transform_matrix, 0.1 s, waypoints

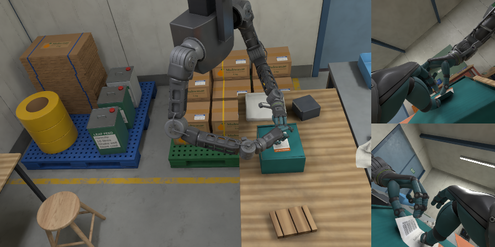R 491 -117 1007, 35 68 -64, 35 54 77, 72, tips 17 5 125, 24 92 125, 6 92 125, -10 41 67. L 451 -88 990, 45 -62 -64, -38 52 -77, 18, tips 15 -28 125, 24 -61 125, 6 -62 125, -10 -40 66. Base. Camera 903 -1165 2227, -51 50 -69, 79 60 -15
right matrix: -0.868 0.351 0.352 0.491 0.494 0.536 0.684 -0.117 0.051 0.768 -0.639 1.007; gripper: 0.072; thumb: 0.017 0.005 0.125; index: 0.024 0.092 0.125; middle: 0.006 0.092 0.125; ring: -0.010 0.041 0.067
left matrix: -0.807 -0.379 0.452 0.451 -0.590 0.518 -0.619 -0.088 0.001 -0.767 -0.642 0.990; gripper: 0.018; thumb: 0.015 -0.028 0.125; index: 0.024 -0.061 0.125; middle: 0.006 -0.062 0.125; ring: -0.010 -0.040 0.066
base: 0.000 0.000 0.000

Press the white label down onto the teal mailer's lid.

right matrix: -0.867 0.349 0.354 0.490 0.495 0.537 0.683 -0.117 0.048 0.768 -0.639 1.004; gripper: 0.085; thumb: 0.012 -0.008 0.122; ring: -0.010 0.040 0.067
left matrix: -0.807 -0.380 0.451 0.443 -0.590 0.519 -0.619 -0.077 0.001 -0.766 -0.643 0.994; gripper: 0.017; thumb: 0.015 -0.030 0.125; index: 0.023 -0.061 0.125
